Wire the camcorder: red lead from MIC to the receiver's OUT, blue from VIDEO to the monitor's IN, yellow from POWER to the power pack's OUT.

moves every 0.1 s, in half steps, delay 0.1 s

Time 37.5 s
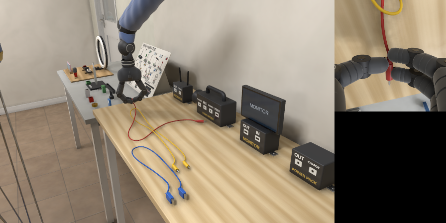C523 R450624585500600500400500491000t500486658i515506661m485512660e501483505

R552482479533524490500e547492399
R571474468543530485500t500517489i500484489m500484491
R577472467548532481500t500519487i500482488m500483490
R577474467548534479500t500521486i500480487m500481489
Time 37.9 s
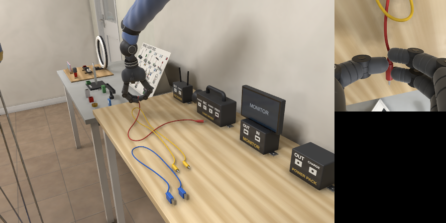C523 R462620581510597522401508509000t500486658i515506661m485512660e510482482

R582476463546536478500t500522485i500480486m500480488e527520369
R587478452542542480500e520516375
R588482439535548487500i500479485e515514383
R588490424524554499500e512506395
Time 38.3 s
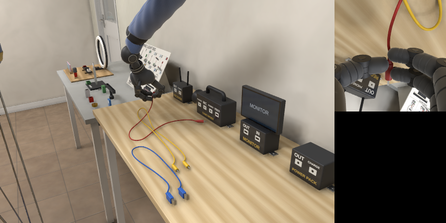C523 R481615573533584544410514541000t500486658i515506661m485511660e515485457

R581496421513554513500t500523484e506500415
R571502429499552523500e504492450
R561506437485548531500e504486483
R552506446474542536500e503482507
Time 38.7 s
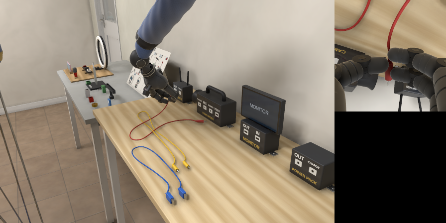C523 R498615557538586534431502572000t500486658i515506662m485511660e516484445

R547506454471538541500
R544508455470536542500
R546510459471534543500
R554512480480526534500
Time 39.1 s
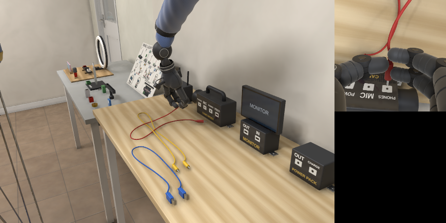C523 R508618546517598509454500589000t500486659i515506662m485511660e516481446

R560518499487516523500
R552516513493506510500
R538512515
R517504511e498502518
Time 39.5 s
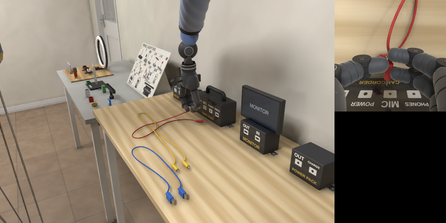C523 R520623546502600500464501593000t500486659i515506662m485511660e516483452

Re500496512
hold
hold
R502494501498486506500
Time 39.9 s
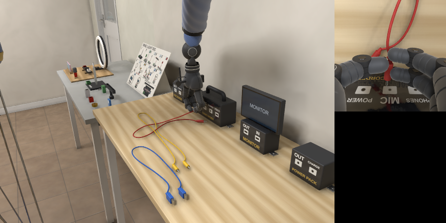C523 R521623547503600500464501593000t500486659i515506662m485511660e516483453

R505494503498476511500
R508494506499478509500
R507494504498486506500
R507494504
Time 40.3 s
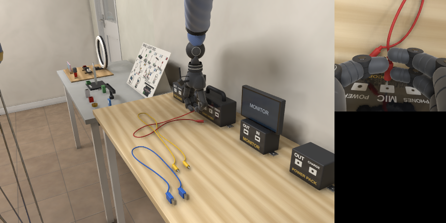C523 R523623548497600499452499588000t500486659i515505662m485511660e516482455

R507496504
hold
hold
hold
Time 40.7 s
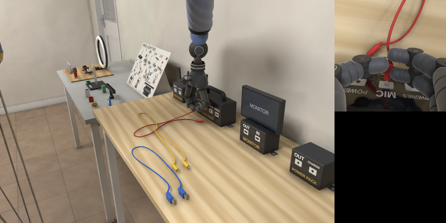C523 R524623548496600499451499587000t500486659i515505662m485511660e516482456

R503496502
R508496506
R513496506
R514496507
